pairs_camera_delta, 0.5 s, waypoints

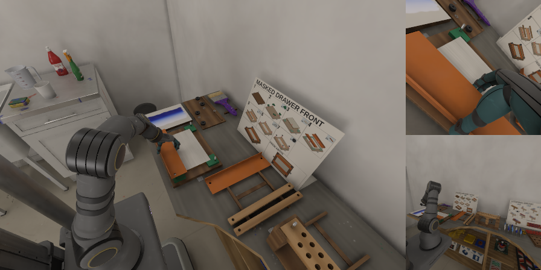R -161 67 843, -10 74 66, 89 -23 39, 68, tips 13 -5 105, 17 76 105, 3 75 105. Base. Camera 703, -5 -71 -71

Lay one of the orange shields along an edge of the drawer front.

position x=+0 y=+6 z=+5 grip=-15 thumb thumb_x=+0 thumb_y=+12 thumb_z=+2 index index_x=+0 index_y=-10 index_z=+0 middle middle_x=+0 middle_y=-4 middle_z=+0 | base forward=+0 left=+0 turn_left=+0.0
